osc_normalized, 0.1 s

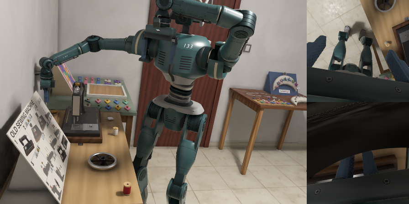R 342 -644 114, 1 1 -100, -78 -63 -1, 16. L 414 44 486, 0 0 -100, 0 -100 0, 110. Base. Camera 1323 478 641, -86 -40 -32, -46 88 13

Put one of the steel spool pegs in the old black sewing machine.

[-0.002, -0.019, -0.023, -0.002, 0.006, 0.002, 0.72, 0.000, 0.000, 0.000, 0.000, 0.000, 0.000, -1.00, 0.000, 0.000, 0.000]
